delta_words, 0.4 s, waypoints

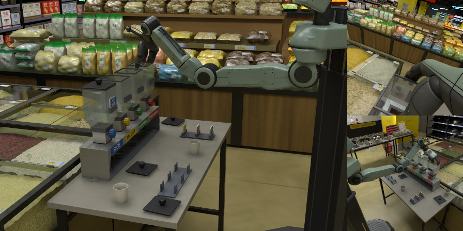R -162 426 2066, -33 94 11, 29 0 96, 94, tips 19 -2 149, 31 111 150, 8 112 150, -13 52 68. Base. Camera 1512, 0 32 95, 100 1 0

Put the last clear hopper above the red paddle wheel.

R right 1 down 4 close 15t501522501i499488501m500490499r500500500 B500500500
